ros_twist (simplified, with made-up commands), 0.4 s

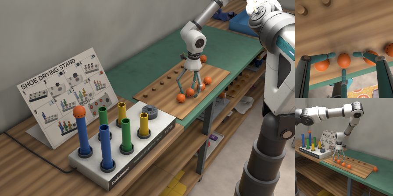R 200 -479 854, 0 0 -100, -100 4 0, 63, tips 0 -37 200, 33 19 199, -33 19 199. Base. Camera 578 773 1742, -10 -80 -58, -99 12 1

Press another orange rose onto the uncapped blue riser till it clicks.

twist: {linear: {x: 0.000, y: 0.000, z: 0.000}, angular: {x: 0.00, y: 0.00, z: 0.00}}
gripper: {position: 0.049}
thumb: {thumb_x: 0.000, thumb_y: 0.016, thumb_z: 0.000}
index: {index_x: -0.012, index_y: -0.007, index_z: 0.000}
middle: {middle_x: 0.012, middle_y: -0.007, middle_z: 0.000}
cmd_vel: {linear: {x: 0.000, y: 0.000}, angular: {z: 0.000}}
